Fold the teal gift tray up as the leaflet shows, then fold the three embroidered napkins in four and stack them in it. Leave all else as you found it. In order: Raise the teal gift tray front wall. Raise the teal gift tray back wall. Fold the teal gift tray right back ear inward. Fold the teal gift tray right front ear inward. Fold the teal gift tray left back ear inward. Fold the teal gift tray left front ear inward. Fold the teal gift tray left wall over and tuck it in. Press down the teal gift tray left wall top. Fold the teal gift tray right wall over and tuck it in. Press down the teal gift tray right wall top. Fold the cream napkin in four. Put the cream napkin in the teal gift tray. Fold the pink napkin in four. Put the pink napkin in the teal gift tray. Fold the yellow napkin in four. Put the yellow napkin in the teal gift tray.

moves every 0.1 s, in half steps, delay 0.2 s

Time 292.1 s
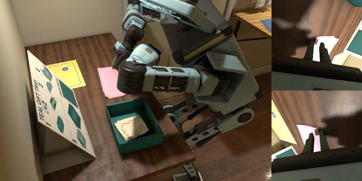C541 R473703532448584482579555527017e501653619 L490702482449584483421446472017e496636421

R520488508502500494503 L521490506500500494505
R521484506503500490500 L521484506502500492500
R517482505503500489504 L519480506503500490503
R513478504505500489500 L515478505503500489500
R511476505505500489500 L511476503504500487503
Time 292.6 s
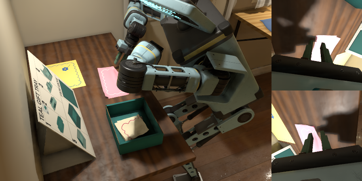C541 R478700534454587484583548528027e502650620 L495699484454587484418451471026e496635421

R506476502504500487500 L506476502504500487500
R502478501505500485505 L500478500505500485503
R498478499507500485500 L496478499505500485500
R494478498505500485500 L494478498505500485500
R489476497505500485500 L489478497507500485500
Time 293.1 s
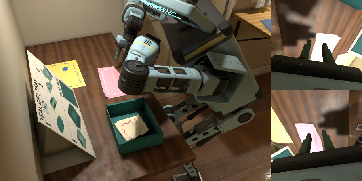C541 R479693535466593488588536531032e501645617 L496692484466593488412464470032e498634416

R487478496505500485503 L487480496507500485503
R489484495503500489500e491482483 L487486496503500489500
R490490497502500494500 L490490497502500494500
R494494498501500498500 L496494499
hold
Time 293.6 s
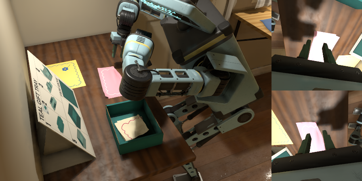C541 R476688533477597491592525532035e499641614 L493688483477597492408475469035e500634411

hold
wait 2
L500500500501500498500
R499502502
hold
hold
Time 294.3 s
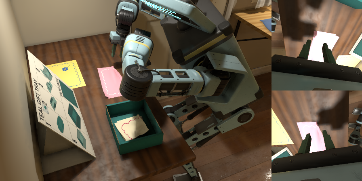C541 R476688534477597491592525532035e499641614 L493687483477597493408476469035e500634411

hold
R495498503501502498500 L498500501500502500500
R491498510501506496504 L498500501498504499500
R484498518502508494500 L497500503499510498500
R476496524502512494507 L494498505499514496503
R467494532501518490500 L489498507500520494500e501500496
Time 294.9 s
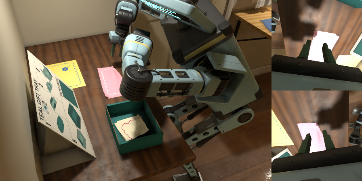C541 R474688535479597493593523529039e499641615 L493687483478597492407476471035e499634411

R461494538502522488505 L489498509500524492500e501500498
R459494540502524486500 L487498509498526491500
R458494535502524486504 L486498511500528492503
R458498527502524486500 L488500511500528492500
R461496519502526486504 L486498511498528491500
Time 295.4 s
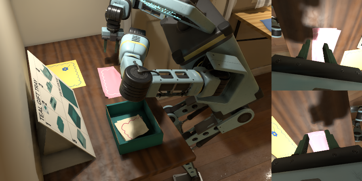C541 R465686545489599497599512511051e500641616 L490687486483598496402483492041e499636411

R464498508502526488500 L486498511498528491500
R467500498501526490504 L488500511500528492503
R469500493502526494500e483492474 L488500511500528492500
R467500490501528498504e485490474 L488500511498528491500
R466500488499530502500 L488500511498530491500
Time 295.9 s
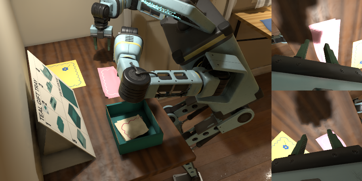C541 R454686547500600500599500487059e496641610 L486686489491600500402491519044e498638413

R466500488499530502503 L488500513498530491503
R467502486500528500500 L486500512498528491500
R467502486500528500504 L486500512500528494500
R467502486501528502500 L486502512501528496500
R467502486501528502503 L486502512500528500503
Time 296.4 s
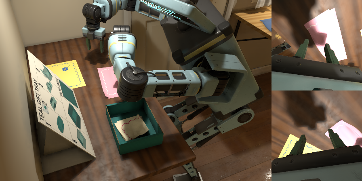C541 R445686544501600500592499460070e492640603 L483686492499600500411499545047e496641417

R467504484500530500500 L485504514500530500500e497496516
R467504484500530500504 L485504514500530500500e497496518
R466504481499528502500 L485506514500530500500
R467508479500528500503 L485508514500530500500
R468508476500528500500 L485506516499530502500
